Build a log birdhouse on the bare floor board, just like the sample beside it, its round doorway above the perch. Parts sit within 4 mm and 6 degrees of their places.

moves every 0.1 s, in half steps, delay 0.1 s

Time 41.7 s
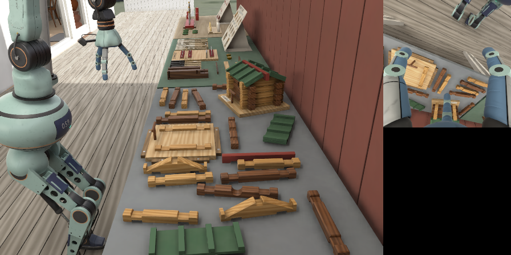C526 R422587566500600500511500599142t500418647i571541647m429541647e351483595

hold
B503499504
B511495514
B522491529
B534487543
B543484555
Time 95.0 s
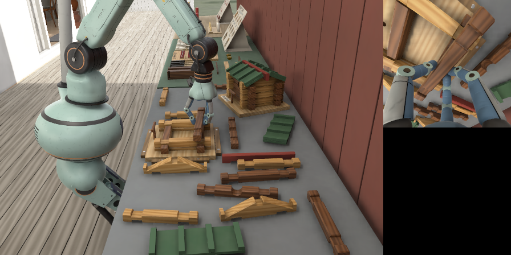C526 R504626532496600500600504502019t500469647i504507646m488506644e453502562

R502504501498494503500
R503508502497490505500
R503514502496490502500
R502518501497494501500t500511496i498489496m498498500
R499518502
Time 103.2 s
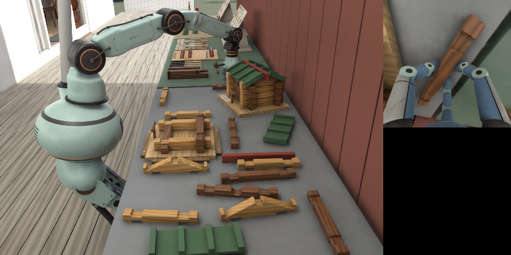C526 R544643672500600500510500600031t500473647i516511647m480512646e474555627

Rt500510496i491493495
Ri493492496m505495498
Rt500509497i496492497m501495499
Ri498492498m500494499
hold
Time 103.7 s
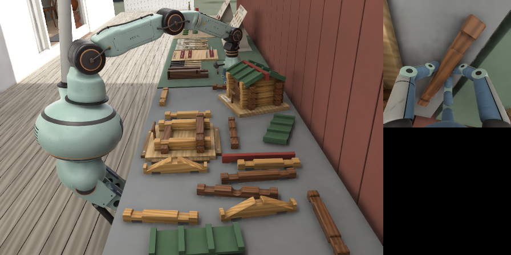C526 R544643672500600500509500600025t500474647i513511645m484511645e474555627

R500496500
R498480499i495494497m504496498
R498456496
R496424492500502500500
R493396486500504500500
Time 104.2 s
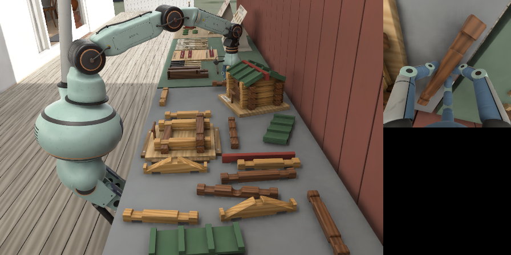C526 R544633671500600500510500599025t500474647i512511645m485511645e473548626

R491382482500506500500
R490374479500508500500
R490384479499506502500
R488394478499506502500
R483414465499510502500
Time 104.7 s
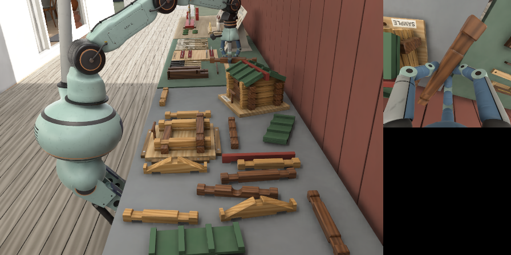C526 R541602666501600500516499599025t500474647i512511645m485511645e467530620

R474442449499516502500i496492497m503495498
R462470424499524502500
R450488402499530502500
R443496390499534502500
R443498390499536502500
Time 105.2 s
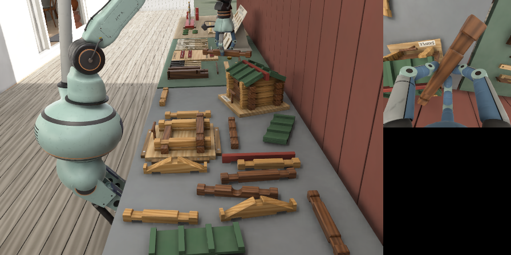C526 R529594644500600500539500592025t500474647i512511645m485511645e455507606

R443498387499536502500
R443500387499534502500
R443512387499536502500
R444522389498536503500
R446528390498534503500
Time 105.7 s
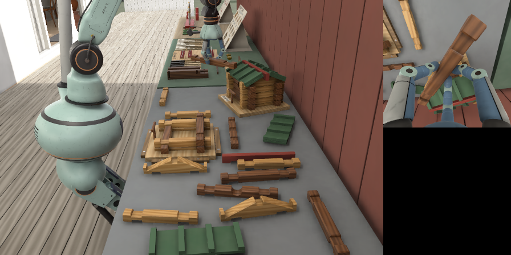C526 R512597610499600501570500572025t500474647i512511645m485511645e440493592

R447532392499532502500
R445534391499534502500i497492497m502494498
R445532391496534502500
R447532392496534502500
R445534391497534501500
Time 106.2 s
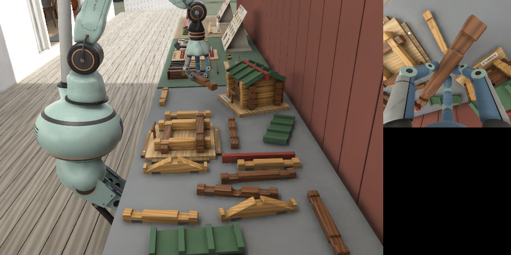C526 R498606583498600501587501549025t500473647i512511645m485510645e432489584

R445532391497534501500
R443532390496534502500
R445534391498534503500
R447534392499532502500
R448532394497532501500
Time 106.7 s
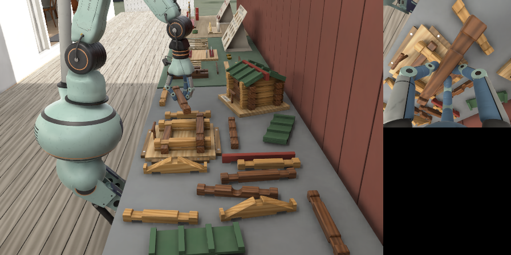C526 R483615554498600501598502519025t500473647i512511645m485510645e431488576

R452532399496530502500
R461536418496524502500
R473538443497518501500
R487536470497510501500
R496532488i498492497m502495498
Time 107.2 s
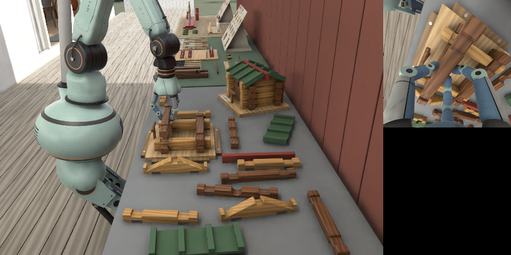C526 R473624535497600501600503498025t500473647i512511645m485510645e436491567

R499518497
hold
hold
R503510502496500502500
R504522505494498506500
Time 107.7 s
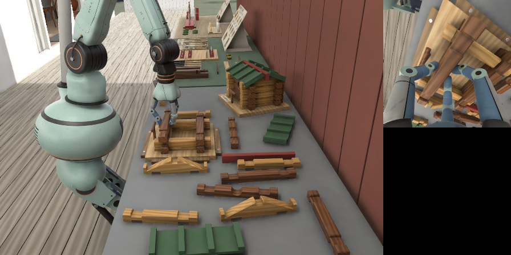C526 R473628535496600498600504499024t500473647i512510644m485510644e439492566

R502524504
R502520501
R500514500
R500510500
Rt500511496i499492498m501495499
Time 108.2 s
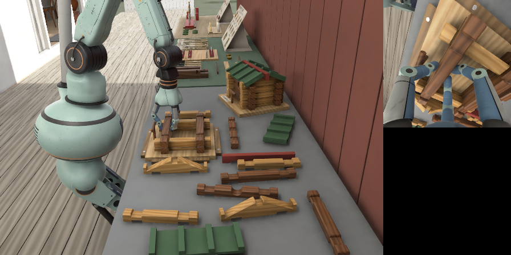C526 R473632536495600497600505499024t500473647i512510644m485510644e443495565

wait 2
Rt500508497i498495499m501496499
Rt500503499i500498500m500499500
Rt500499500i501500500m499501500
Rt500497500i503501500m497502500
Rt500495500i505502500m495502500
Rt500494499i513506501m490504501
Rt500498500i513505502m491503502
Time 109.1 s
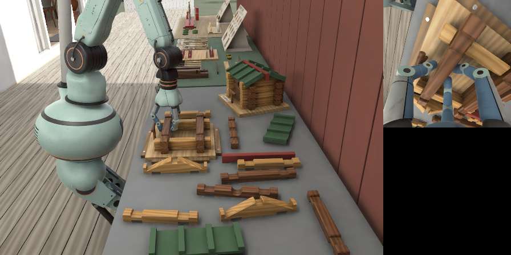C526 R473633536495600497600505499037t500467647i518513645m480513645e443495565

Rt500501500
Ri504501501m497501501
Ri501500500m498501500
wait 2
R500480500
R499462502500498500500
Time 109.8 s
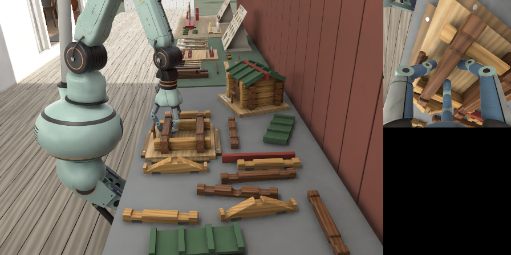C526 R473632536495600497600505499047t500468647i527516646m473516646e442494565

R500452507500494500500
R505454518500486500500t500498499i502501500m498501500
R512470537502470501500
R516490556504456501500t500499500
R519500573504442501500i501500500
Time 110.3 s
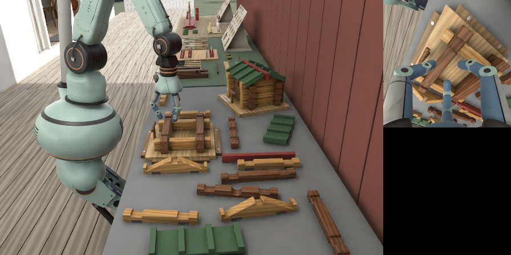C526 R475622541495600497599505516050t500466646i528517646m471517646e434490572

R521502584504432498500
R523502585504430498500
R523504588506430499500
R523508588506430499500
R523514585504430498500
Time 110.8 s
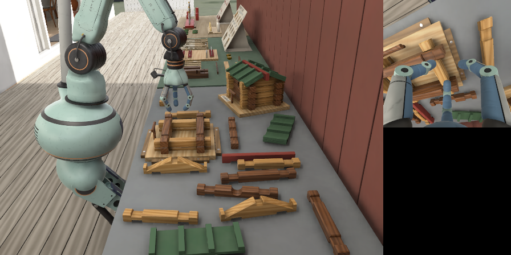C526 R481623564497600498570503572051t500467647i529517646m471517646e435490580

R523526585504430498500
R522534582504434498500
R520534571504442498500
R516530559504452498500
R511520541503466499500
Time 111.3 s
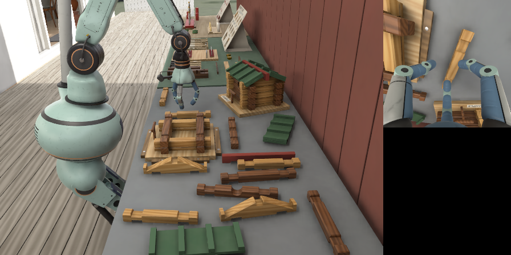C526 R487630585500600499516501599051t500467647i529517646m471517646e442494586

R508512527501478498500
R504506512501490498500
hold
hold
R500500500
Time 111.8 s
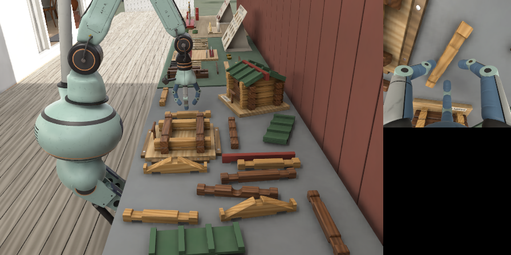C526 R488632590500600500502500600051t500467647i529517646m471517646e444495588

R500502500
R503512499
R506526499
R506536499
R501540498t500505500i496498500m504498500
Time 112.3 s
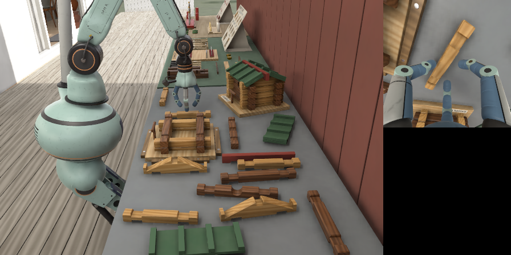C526 R489637590500600500502500600051t500467647i529517646m471517646e449498588

R500534500
R500522500t500505500i496498500
R500510500t500505500i496498500m503498500
R500504500t500505500i496498500m503498500
Rt500505500i496497500m503498500
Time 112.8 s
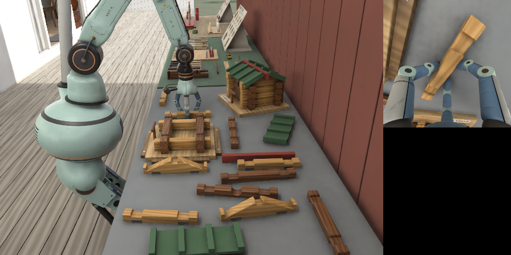C526 R489643590500600500502500600039t500474647i524514646m476514646e453501589

R500500500t500499500i501500500m504498500
Rt500499499i501500500
Rm504497500
Rt500501500i500499500m500499500
Rt500505498i495497498m503497498
Rt500509497i491494496m507495496
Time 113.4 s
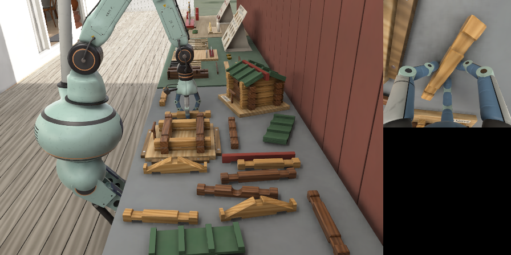C526 R489643590500600500502500600036t500473647i523514647m479513647e453501589

Rt500509497i491494496m508494496
Ri494495498
Ri496495498
hold
hold
R499484497
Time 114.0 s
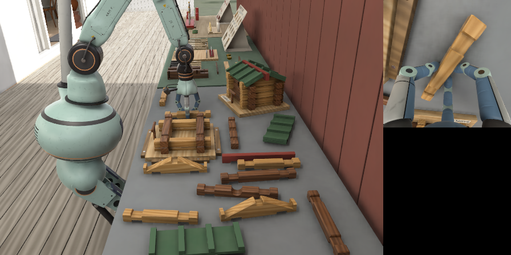C526 R489642590500600500502500600028t500474646i516512644m484512644e453501589

R499466490
R496448466
R496438442
R495430425
R494432415499498502500
